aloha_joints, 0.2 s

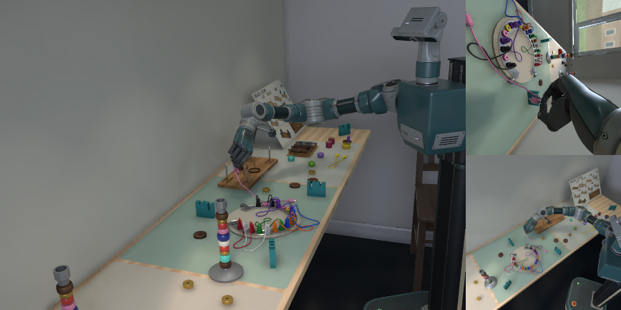R joints 69 42 -59 80 91 -56 -78, 694 -132 136, 60 2 -80, -3 100 0, 0, tips 17 40 107, 19 50 108, 6 46 62, -10 43 55, -22 42 51. Torso joints 625. Base. Camera 937 1401 699, -15 -94 -32, -98 18 -6
[1.196, 0.737, -1.022, 1.390, 1.591, -0.979, -1.353, 0.00, 0.017, 0.040, 0.107, 0.019, 0.050, 0.108, 0.006, 0.046, 0.062, -0.010, 0.043, 0.055, -0.022, 0.042, 0.051, 0.625, 0.000, 0.000, 0.000]

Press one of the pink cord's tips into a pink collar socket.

[1.065, 0.837, -1.019, 1.643, 1.501, -0.829, -1.306, 0.00, 0.019, 0.053, 0.098, 0.022, 0.038, 0.099, 0.006, 0.046, 0.063, -0.011, 0.042, 0.055, -0.022, 0.042, 0.051, 0.625, 0.000, 0.000, 0.000]
